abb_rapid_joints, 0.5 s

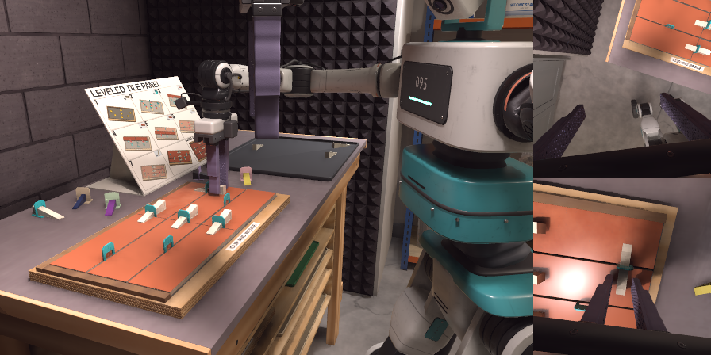R joints 86 35 -80 83 -95 97 73, 533 -196 948, 1 0 -100, -43 -90 0, 32. L joints 140 41 -116 82 125 -103 37, 458 268 1192, 0 0 -100, 0 -100 0, 128. Torso joints 362. Base. Camera 490 768 1277, -7 -95 -31, -100 8 -1
T_ROB_R: MoveAbsJ [86.0,35.0,-80.3,83.1,-94.6,96.7,72.8], vmax, fine, tool0;
T_ROB_R: g_MoveTo 32.0;
T_ROB_L: MoveAbsJ [139.7,40.5,-116.3,82.1,124.6,-103.5,37.2], vmax, fine, tool0;
T_ROB_L: g_MoveTo 128.0;
Set_torso [362.2];
Set_base [0.0,0.0,0.0];

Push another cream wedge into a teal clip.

T_ROB_R: MoveAbsJ [88.7,42.1,-77.7,91.0,-91.4,101.0,81.6], vmax, fine, tool0;
T_ROB_R: g_MoveTo 39.0;
T_ROB_L: MoveAbsJ [139.7,40.5,-116.3,82.2,124.6,-103.5,37.2], vmax, fine, tool0;
Set_base [0.0,-0.1,0.0];
